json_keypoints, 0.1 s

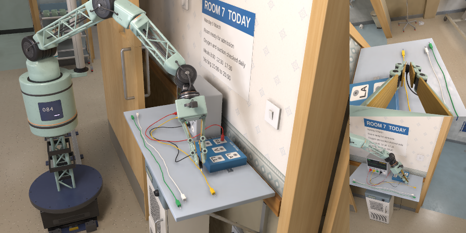R 1042 547 89, 64 -7 -76, -26 -96 -13, 12. Camera 2124 82 883, -84 28 -46, 33 94 -2
{"arm": {"points": [964.9, 556.0, 180.1, 1046.2, 562.6, 90.7, 1038.0, 532.4, 86.6]}}

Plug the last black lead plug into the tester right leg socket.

{"arm": {"points": [959.8, 567.5, 199.6, 1027.6, 569.3, 100.1, 1020.8, 550.8, 97.1]}}
